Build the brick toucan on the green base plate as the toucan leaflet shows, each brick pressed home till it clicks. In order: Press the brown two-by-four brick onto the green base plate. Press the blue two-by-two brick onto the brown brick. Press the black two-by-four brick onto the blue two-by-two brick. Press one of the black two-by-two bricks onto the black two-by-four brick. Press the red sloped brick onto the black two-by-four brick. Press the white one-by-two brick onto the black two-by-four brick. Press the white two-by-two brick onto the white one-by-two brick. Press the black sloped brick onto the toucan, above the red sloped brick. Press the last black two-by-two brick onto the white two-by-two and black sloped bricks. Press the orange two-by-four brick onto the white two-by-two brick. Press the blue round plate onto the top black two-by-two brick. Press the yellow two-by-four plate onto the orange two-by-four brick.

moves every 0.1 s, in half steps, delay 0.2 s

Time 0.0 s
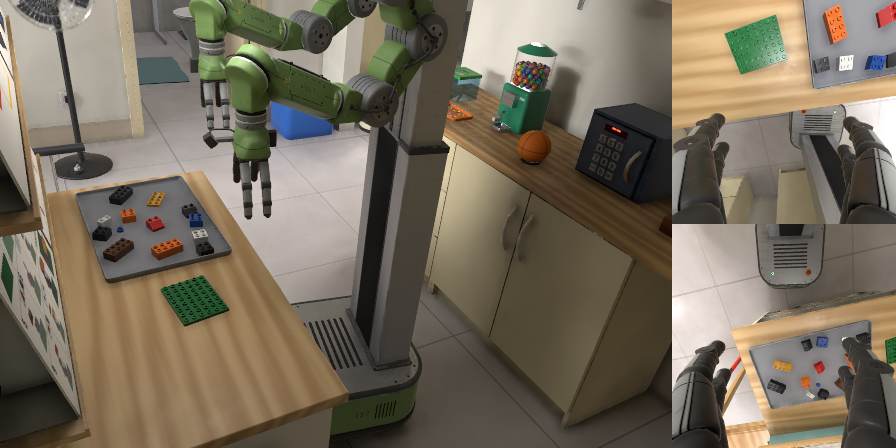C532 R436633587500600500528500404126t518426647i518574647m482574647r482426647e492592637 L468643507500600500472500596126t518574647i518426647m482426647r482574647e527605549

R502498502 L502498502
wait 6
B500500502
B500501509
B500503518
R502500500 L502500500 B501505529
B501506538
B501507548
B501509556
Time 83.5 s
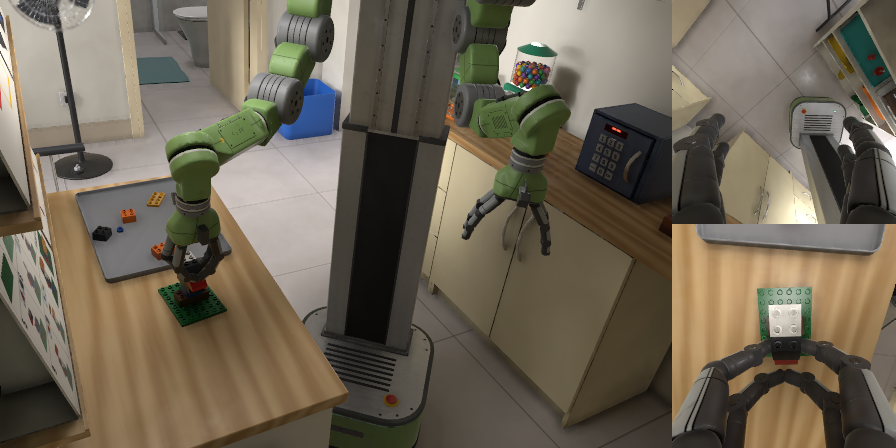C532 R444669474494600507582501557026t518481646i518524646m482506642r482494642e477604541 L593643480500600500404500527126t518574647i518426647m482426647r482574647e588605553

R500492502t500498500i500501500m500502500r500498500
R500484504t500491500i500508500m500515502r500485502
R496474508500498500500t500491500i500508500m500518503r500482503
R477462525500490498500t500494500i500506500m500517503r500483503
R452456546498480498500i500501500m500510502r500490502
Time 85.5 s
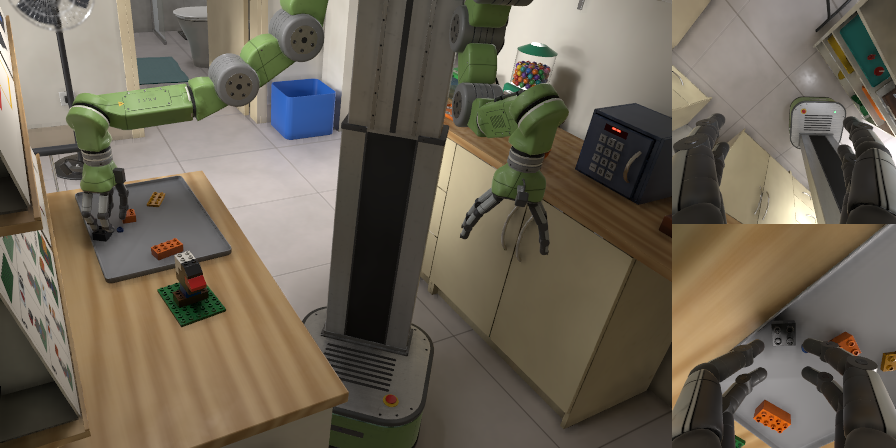C532 R383681533501600500512500599042t518471646i518529646m482528646r482471646e452603562 L592643480500600500404500527126t518574647i518426647m482426647r482574647e588605553

hold
hold
hold
R502504500
R504512500
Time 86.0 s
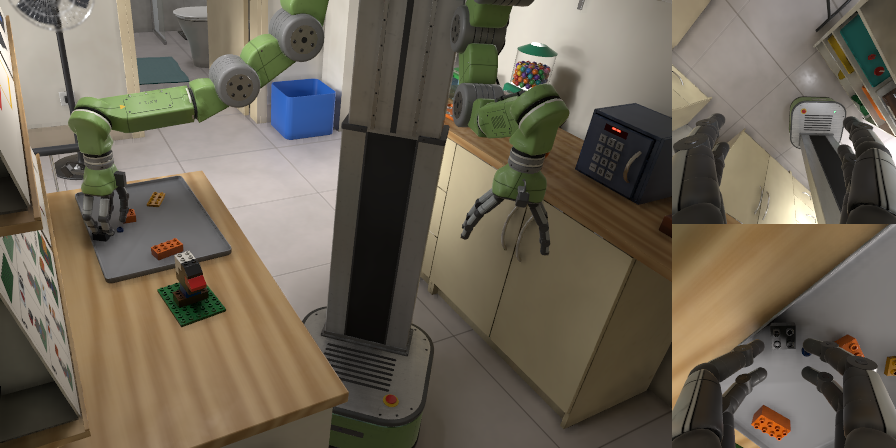C532 R383682532500600500513500599042t518471646i518529646m482528646r482471646e453603562 L592643480500600500404500527126t518574647i518426647m482426647r482574647e588605553

R504518502
R504520502
R502516502
R502512502
hold
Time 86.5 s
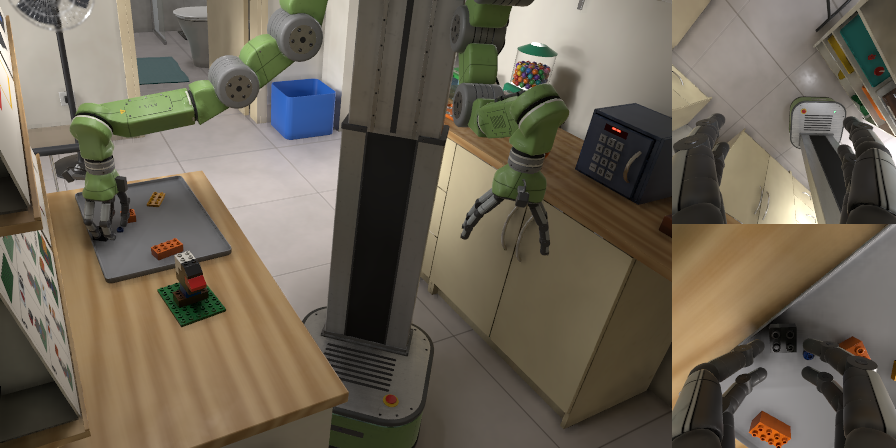C532 R383686532500600500513500599042t518471646i518529646m482528646r482471646e452604561 L592643480500600500404500527126t518574647i518426647m482426647r482574647e588605553

hold
hold
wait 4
R502500500t500505500i500495500m500495500r500505500
R502502500t500511500i500489500m500489500r500511500
Rt500511500i500489500m500488500r500512500
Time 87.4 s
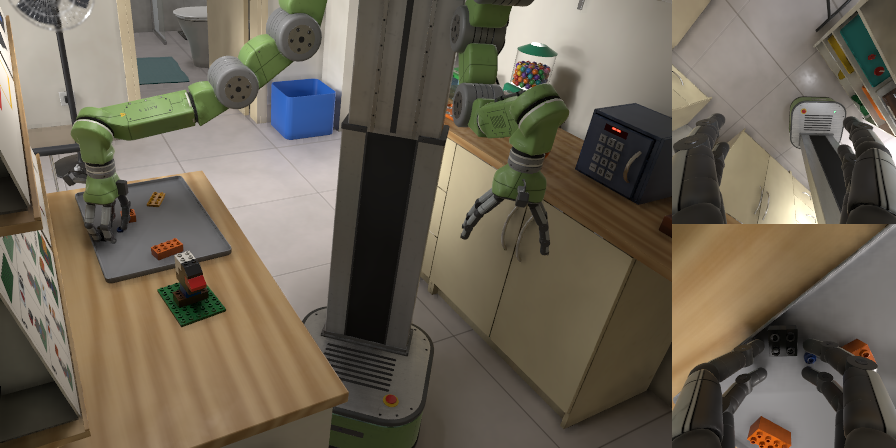C532 R383687532500600500513500599042t518471646i518529646m482528646r482471646e452604561 L592643480500600500404500527126t518574647i518426647m482426647r482574647e588605553

R502500502m500493500r500507500
Rt500506497i500490496m500491496r500509496
Rt500516492i500474488m500479489r500521489
Rt500526486i500462479m500468481r500532481
Rm500475485r500525485
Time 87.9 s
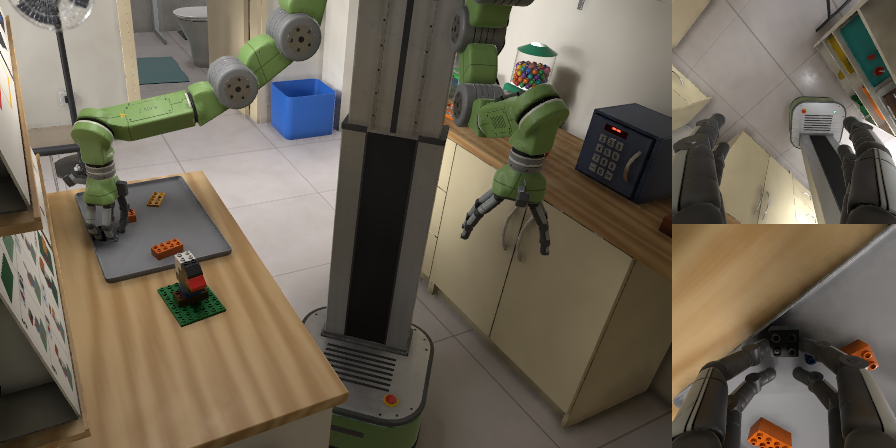C532 R383688532500600500513500599027t518479647i518522647m482514645r482485645e452604561 L592643480500600500404500527126t518574647i518426647m482426647r482574647e588605553

R502496500t500528487i500462480m500479488r500521488
R504486500m500479489r500521489
R510472495500502500500
R525442481500508500500
R544416462500518500500
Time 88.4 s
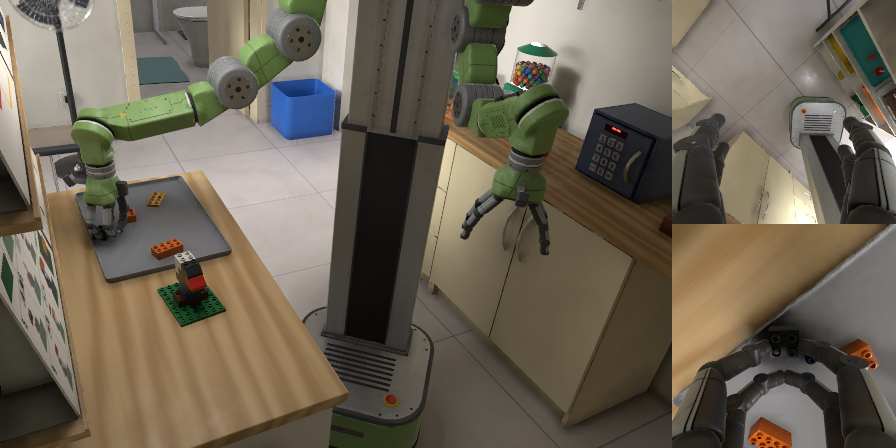C532 R384686532500600500513500599025t518480645i518521646m482505641r482495640e453604561 L592643480500600500404500527126t518574647i518426647m482426647r482574647e588605553

R571412436500528500500
R592426417500536500500
R603446407500540498500
R605462402502542498500
R605470402502542498500
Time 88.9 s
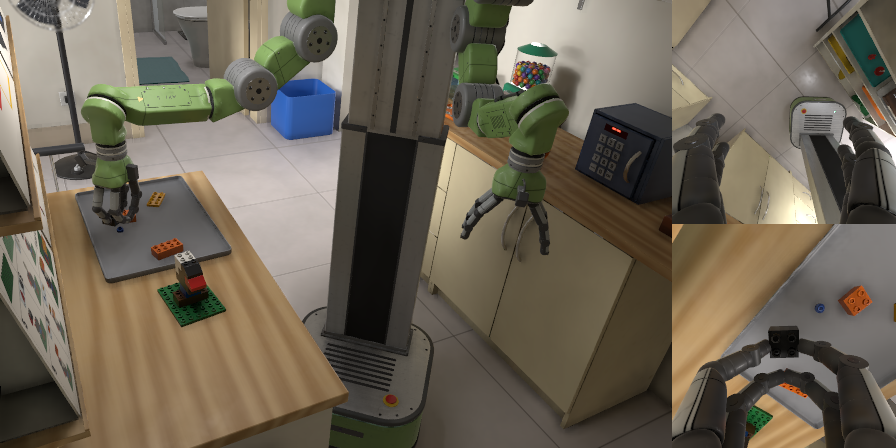C532 R399668518498600500534501594025t518480645i518521646m482505641r482495641e466605560 L592643480500600500404500527126t518574647i518426647m482426647r482574647e588605553

R605470402500544498500
R607470402498544498500
R607470404498542498500
R601470409500540498500
R590474417500536498500
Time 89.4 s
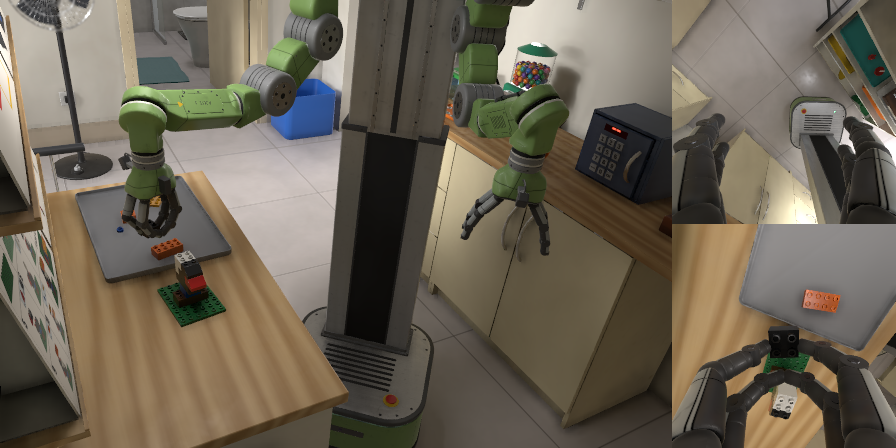C532 R425660492499600501566500575025t518480645i518521646m482505641r482495641e474605552 L592643480500600500404500527126t518574647i518426647m482426647r482574647e588605553

R567482438500526498500
R542494464498516498500
R519504485498508498500
R506514496
R500518502
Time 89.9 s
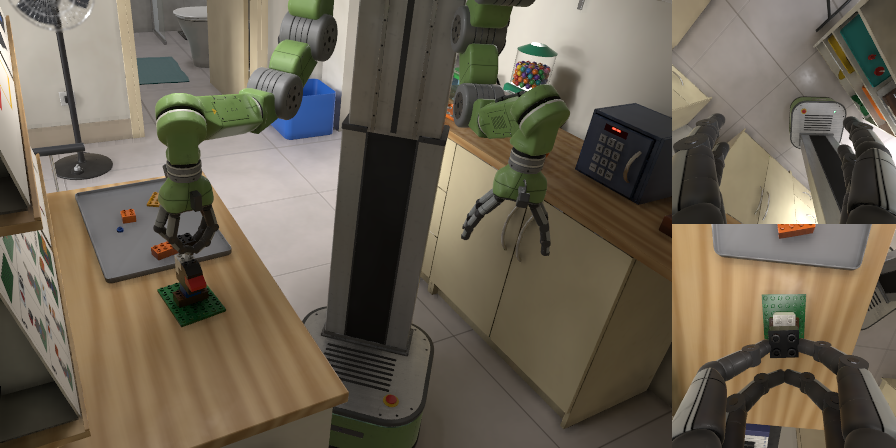C532 R443656476499600501582500557025t518480645i518521646m482505641r482495641e476603545 L592643480500600500404500527126t518574647i518426647m482426647r482574647e588605553

R500516502
R500510502
R500504500
R500502502
hold
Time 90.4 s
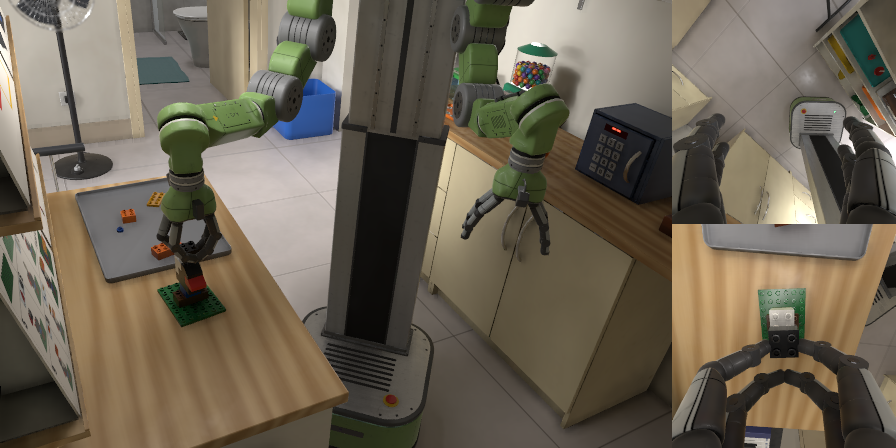C532 R443660476500600501582500557025t518480645i518521646m482505641r482495641e476604545 L592643480500600500404500527126t518574647i518426647m482426647r482574647e588605553

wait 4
R500498502
hold
hold
R498500502
hold
R498502502
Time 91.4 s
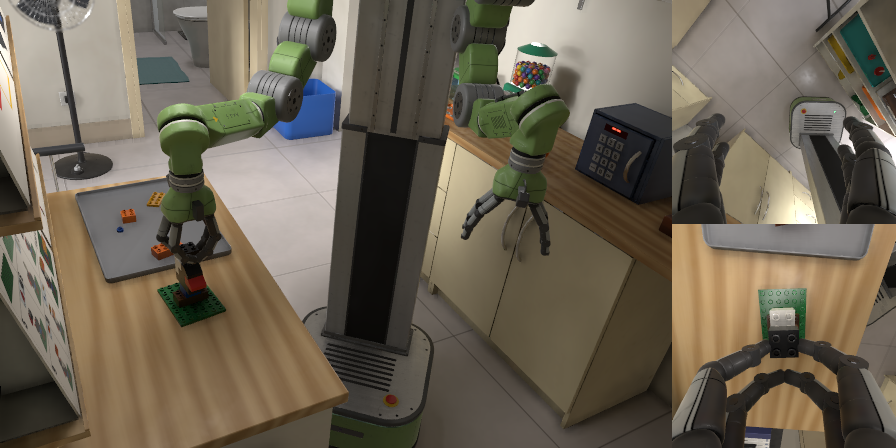C532 R443660476500600501582500557025t518480645i518521646m482505641r482495641e476604545 L592643480500600500404500527126t518574647i518426647m482426647r482574647e588605553

R500502502
R500506502
R500508502
R502510502
R502506502
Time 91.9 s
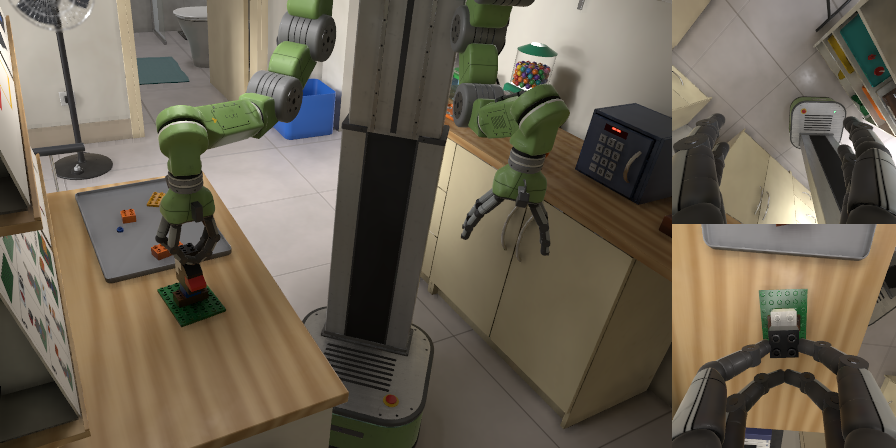C532 R442662476500600501582500557025t518480645i518521646m482505641r482495641e476605545 L592643480500600500404500527126t518574647i518426647m482426647r482574647e588605553

R502504502
hold
hold
R500508504
R500516506
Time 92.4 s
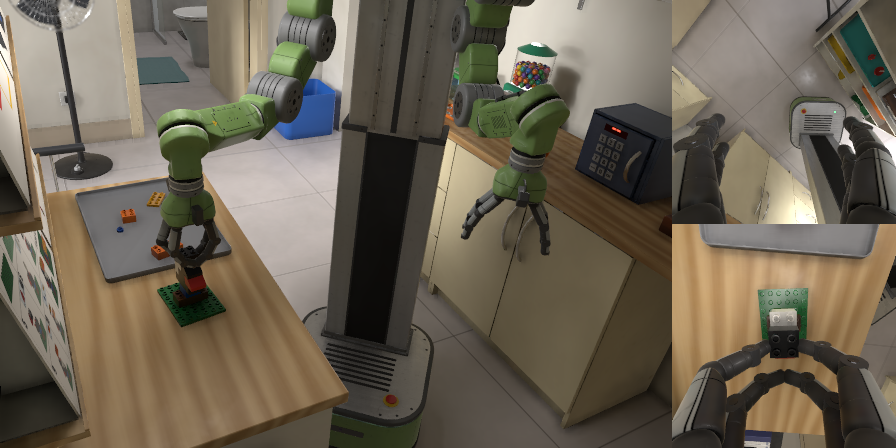C532 R443663476500600500582500557025t519480645i518521646m482505641r482495641e476605545 L592643480500600500404500527126t518574647i518426647m482426647r482574647e588605553

R500520506
R502524506500500500500
R502522508
R502524508
hold
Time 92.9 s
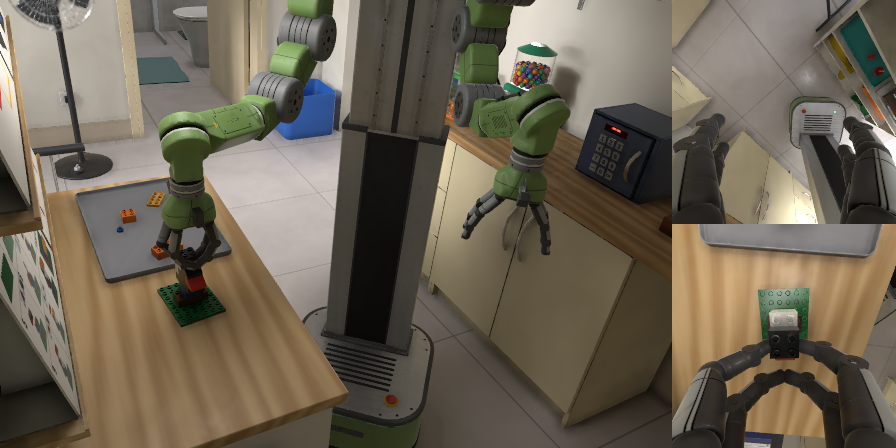C532 R443664476498600500582501557024t519480645i518521645m482505641r482495641e476605545 L593643480500600500404500527126t518574647i518426647m482426647r482574647e588605553

hold
R500516506t500521492i500470488m500484491r500516491
R500510504t500507498i500489497m500494497r500506497
R500504504t500499500i500500501m500501500r500499500
R500500502t500499500i500501500m500501500r500499500
R500498502t500498500i500501500m500501500r500499500
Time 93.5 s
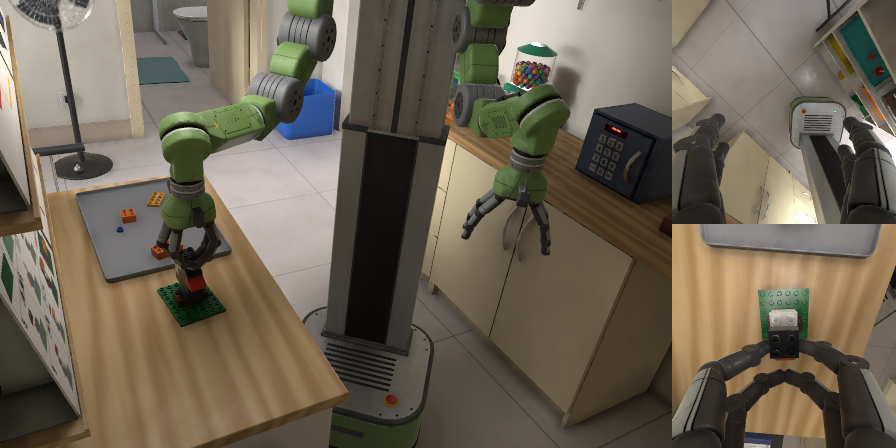C532 R443664476499600501582501557027t519479646i518522646m482506641r482494641e476605545 L592643480500600500404500527126t518574647i518426647m482426647r482574647e588605553

R500494502t500498500i500501500m500502500r500498500
R498486504498502500500t500494500i500505500m500508501r500492501
R496478508500506500500t500488500i500513500m500521503r500480503
R487466525500520500500t500486500i500515500m500525504r500475504
R476462543500540500500t500491501i500510501m500521504r500479504
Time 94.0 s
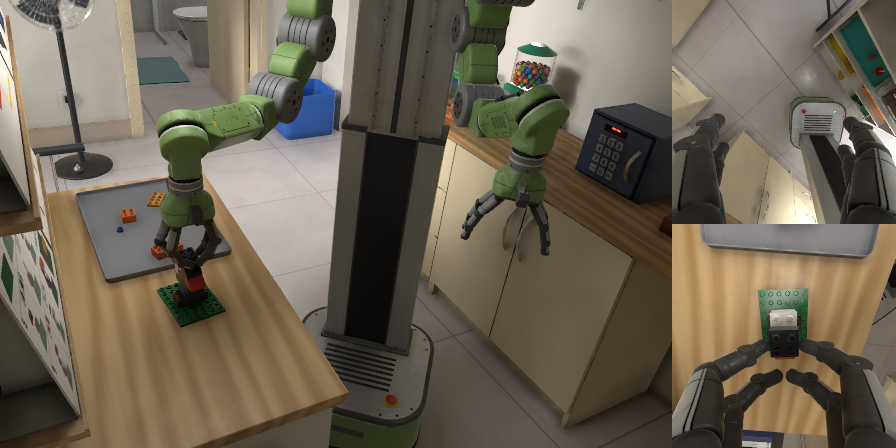C532 R442662476499600500583500555040t519472646i518528646m482515643r482486643e476605545 L592643480500600500404500527126t518574647i518426647m482426647r482574647e588605553

R462482570500564500500i500503501r500487502
R449508591500584500500m500506501
R441538605500594498500i500499500r500497500
R439558607500598498500m500502500
R439572605502598500500
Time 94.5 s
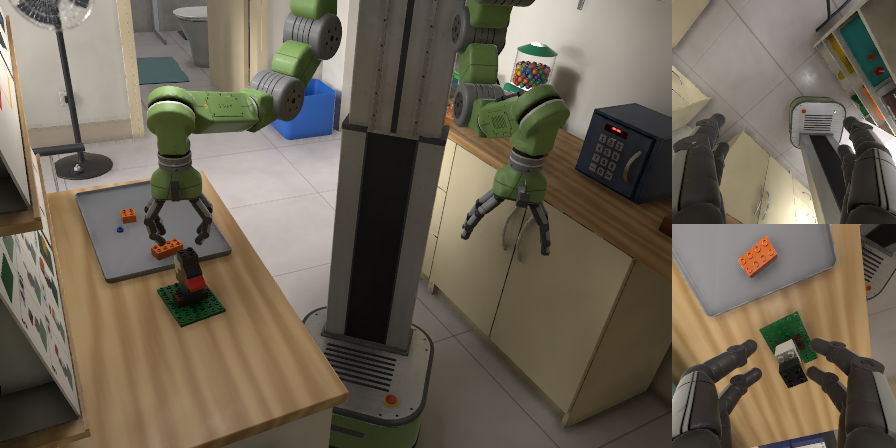C532 R432660494500600499600500500058t519463647i518537647m482536647r482464646e477609557 L592643480500600500404500527126t518574647i518426647m482426647r482574647e588605553

R443574599502594502500
R452568587502580502500
R463556568500564502500
R478540541500540502500
R491526520500518502500
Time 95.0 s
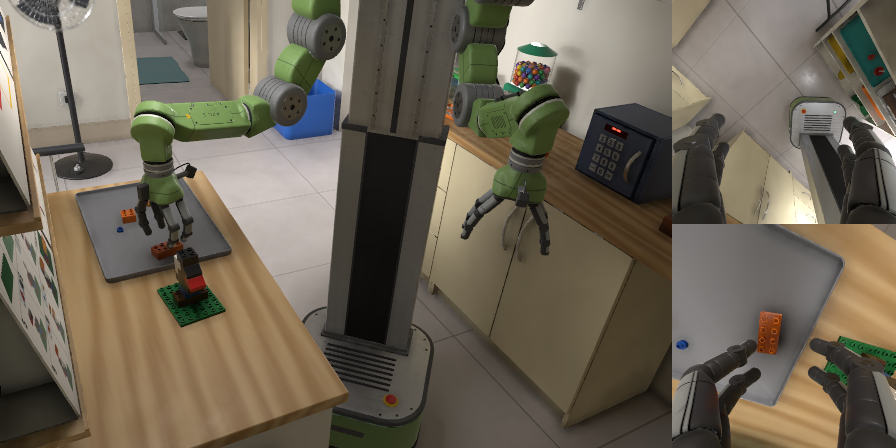C532 R418678518500600500573500431058t519463647i518537647m482537647r482464646e478615567 L592643480500600500404500527126t518574647i518426647m482426647r482574647e588605553

R496514506
R500508502
hold
R502500502500500500500
hold
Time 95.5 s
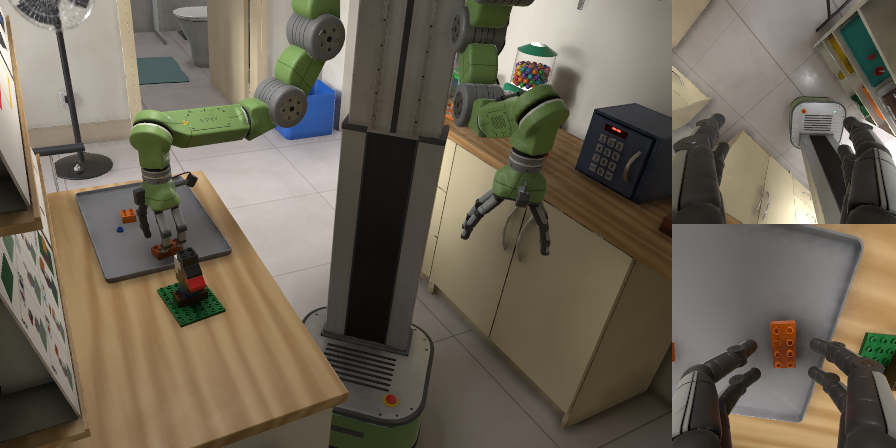C532 R417682520500600500567500426058t519463647i518537647m482537647r482464646e478616567 L592643480500600500404500527126t518574647i518426647m482426647r482574647e588605553

hold
R500504502t500503500i500497500m500497500r500503500
R500512502t500505500i500495500m500495500r500505500
R502520502t500505500i500495500m500495500
R502522502t500505500i500495500m500495500r500505500
R502520502t500505500i500495500m500495500r500505500
